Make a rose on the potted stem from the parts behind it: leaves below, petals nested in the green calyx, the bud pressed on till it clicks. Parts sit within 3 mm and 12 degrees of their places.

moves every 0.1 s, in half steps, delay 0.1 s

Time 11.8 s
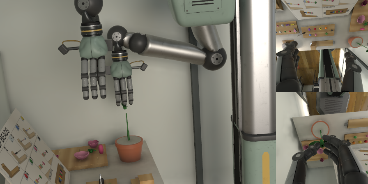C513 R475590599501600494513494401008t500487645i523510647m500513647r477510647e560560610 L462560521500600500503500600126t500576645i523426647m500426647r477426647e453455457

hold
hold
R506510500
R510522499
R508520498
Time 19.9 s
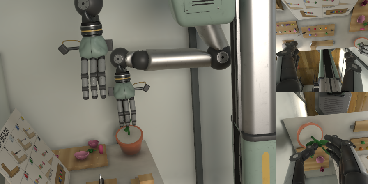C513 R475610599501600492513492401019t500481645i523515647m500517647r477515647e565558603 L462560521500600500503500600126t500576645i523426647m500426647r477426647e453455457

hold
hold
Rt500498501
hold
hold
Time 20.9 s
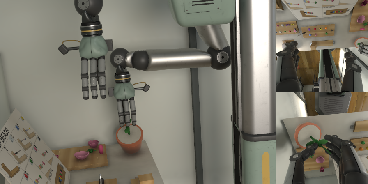C513 R476610599501600492513492401019t500480645i523515647m500517647r477515647e565558603 L462560521500600500503500600126t500576645i523426647m500426647r477426647e453455457

Rt500500501
Rt500501500
hold
hold
Rt500500499
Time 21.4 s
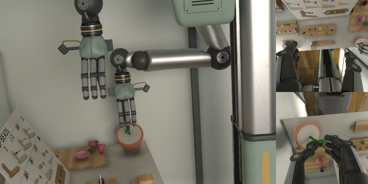C513 R476611599501600492512492401019t500481645i523515647m500517647r477515647e565558603 L462560521500600500503500600126t500576645i523426647m500426647r477426647e453455457

hold
hold
hold
Rt500501500i500502500r500502500
hold
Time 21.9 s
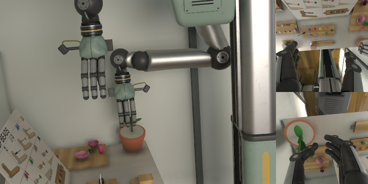C513 R476611599501600491512491401019t500481645i523515647m500517647r477515647e565558602 L462560521500600500503500600126t500576645i523426647m500426647r477426647e453455457

hold
hold
hold
R492502504500506500500t500498500i500502500m500501500r500502500
R479504509502514500500t500495500i500505500m500505500r500505500
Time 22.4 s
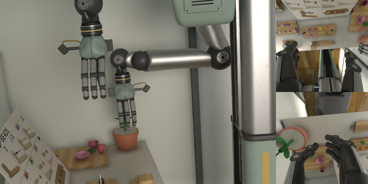C513 R475611599501600491512491401018t500482645i523517647m500517647r477517647e564558602 L462559521500600500503500600126t500576645i523426647m500426647r477426647e453455457

R469508512502522498500t500493500i500507500m500507500r500507500
R465510516500530498500
R465510516500536500500m500503500
R467508514502536500500
R469506514502536500500
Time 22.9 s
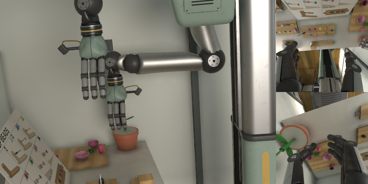C513 R466614603500600492485492401031t500475645i523524647m500524647r477524647e555561603 L462560521500600500503500600126t500576645i523426647m500426647r477426647e453455457

R473508512502536500500
R475508513502536500500
R473508510502536498500
R475508511502534498500
R475508511502534500500
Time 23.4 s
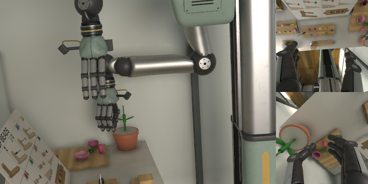C513 R458616606499600494453494412031t500475645i523524647m500524647r477524647e547563606 L462560521500600500503500600126t500576645i523426647m500426647r477426647e453455457

R475508511502536500500
R475508511502536500500
R477508511502534500500
R475508511502534500500
R475510511502534500500
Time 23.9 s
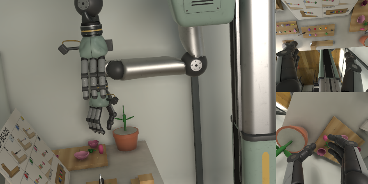C513 R451618609498600496428496430031t500475645i523524647m500524647r477524647e542563607 L462560521500600500503500600126t500576645i523426647m500426647r477426647e453454457

R475510511502536500500
R475512511502536500500
R473514510502536500500
R471516510500534500500
R473518510500534498500
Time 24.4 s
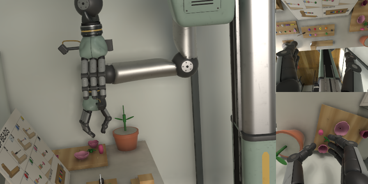C513 R444622612497600498409497459031t500475645i523524647m500524647r477524647e533564608 L462560521500600500503500600126t500576645i523426647m500426647r477426647e453454457

R475524511502532498500
R477528511502528500500
R486522505502520500500
R496514502500512500500
R500506502
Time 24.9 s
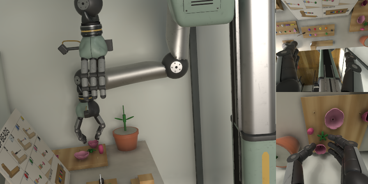C513 R437629614499600500401498485031t500475645i523524647m500524647r477524647e524563604 L462560521500600500503500600126t500576645i523426647m500426647r477426647e453454457

hold
hold
hold
hold
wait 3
R502510500m500499500
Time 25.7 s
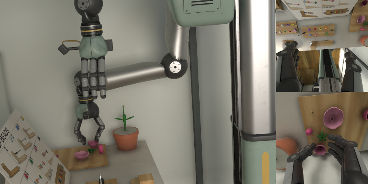C513 R437630615498600499401498487031t500475645i523524647m500524647r477524647e524563603 L462560521500600500503500600126t500576645i523426647m500426647r477426647e453454457

R500522498t500503499i500498499m500498499r500498499
R500534496t500501500i500498500m500498500r500498500e486498473
R500538496502500502500i500499500m500499500r500499500e484496469
R502530496t500503500i500498500m500498500r500498500
R502518498t500500501i500499500m500499500r500499500
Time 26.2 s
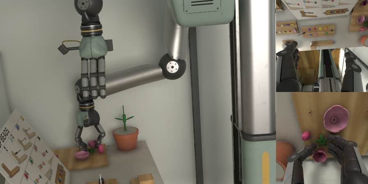C513 R437638614498600500401498487028t500476644i523522646m500522647r477522646e522562597 L462560521500600500503500600126t500576645i523426647m500426647r477426647e453454457

R502510500500500500500t500501500m500499500
hold
hold
hold
hold
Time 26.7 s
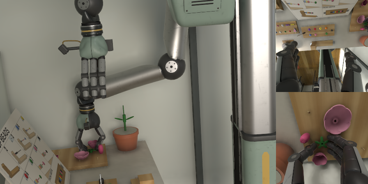C513 R436640614498600500401498487026t500477644i523522646m500521647r477522646e521562597 L462560521500600500503500600126t500576645i523426647m500426647r477426647e453455457

Rt500499501
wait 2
R502500502t500500501m500499500
Rt500503500i500496500m500496500r500496500
Rt500505500m500495500
R504500500t500505500i500496500m500495500r500496500
Rt500502500i500499500m500499500r500499500
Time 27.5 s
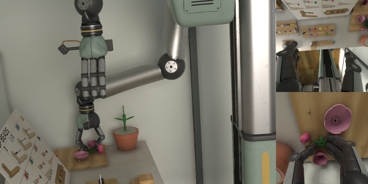C513 R436639614498600500401498487020t500480645i523518646m500518647r477518646e521562597 L462560521500600500503500600126t500576645i523426647m500426647r477426647e453455457

Rt500503499i500499500m500499499r500499500
Rm500498499
Rt500504499i500498500m500496499r500498500
hold
hold
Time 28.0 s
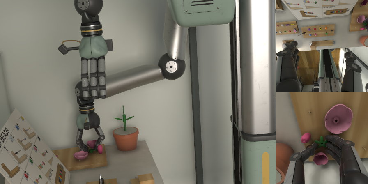C513 R437639614498600500401498487019t500481645i523517646m500518647r477517646e521562597 L462560521500600500503500600126t500576645i523426647m500426647r477426647e453455457

Rm500495499
Rt500503499
Ri500499500m500496499r500499500
R502490502
R502476502
R500452502
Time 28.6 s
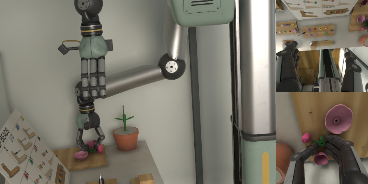C513 R437638614498600500401498487018t500482645i523515646m500518647r477515646e522562598 L462560521500600500503500600126t500576645i523426647m500426647r477426647e453455457

R500430500t500502500
R504418502500494500500
R510416503500484500500
R520428507498474500500m500495499
R525438510498468498500
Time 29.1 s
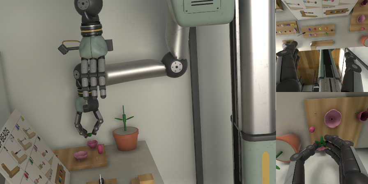C513 R437621614497600500402498481019t500481645i523515646m500518647r477515646e525563611 L462560521500600500503500600126t500576645i523426647m500426647r477426647e453454457

R529450512500464498500
R531458514500464500500t500503499m500496499
R533464514500464500500
R533466512500464500500
R535468514500464500500
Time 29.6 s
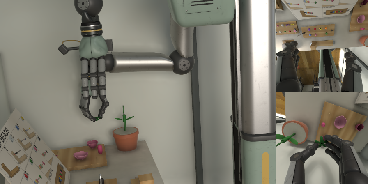C513 R445607617498600499414498450018t500481645i523515646m500517647r477515646e533563619 L462560521500600500503500600126t500576645i523426647m500426647r477426647e453455457

R535470514498464500500e523498513
R537470514498464500500e525498512
R539470516500464500500e530498506
R545472517500464500500
R551474519500466500500
